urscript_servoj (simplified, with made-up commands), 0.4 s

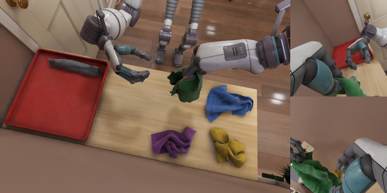R joints 45 17 15 113 82 -74 41, 694 -200 225, -1 99 -14, 100 1 0, 45, tips 21 25 153, 30 90 154, 6 91 154. L joints 123 33 -77 89 114 -62 -23, 753 -53 343, -6 -18 -98, -20 97 -17, 0, tips 17 -49 153, 30 -58 153, 5 -62 155. Torso joints 402. Base. Camera 980 -177 765, -29 -1 -96, -14 99 3
right: servoj([0.7831, 0.2909, 0.2626, 1.9706, 1.4229, -1.2894, 0.7168])
right: rq_move(159)
right: set_thumb([0.021, 0.025, 0.153])
right: set_index([0.030, 0.090, 0.154])
right: set_middle([0.006, 0.091, 0.154])
left: servoj([2.1412, 0.5736, -1.3510, 1.5573, 1.9943, -1.0897, -0.3961])
left: rq_move(255)
left: set_thumb([0.017, -0.049, 0.153])
left: set_index([0.030, -0.058, 0.153])
left: set_middle([0.005, -0.062, 0.155])
set_torso([0.402])
set_base([0.000, 0.000, 0.0000])

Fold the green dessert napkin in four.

right: servoj([0.8006, 0.2689, 0.2328, 1.9555, 1.4005, -1.2681, 0.7269])
right: rq_move(179)
right: set_thumb([0.022, 0.035, 0.151])
right: set_index([0.030, 0.085, 0.153])
right: set_middle([0.006, 0.088, 0.153])
left: servoj([2.1408, 0.5734, -1.3507, 1.5567, 1.9948, -1.0901, -0.3980])
left: set_thumb([0.026, -0.085, 0.137])
left: set_index([0.028, -0.037, 0.143])
left: set_middle([0.007, -0.050, 0.148])
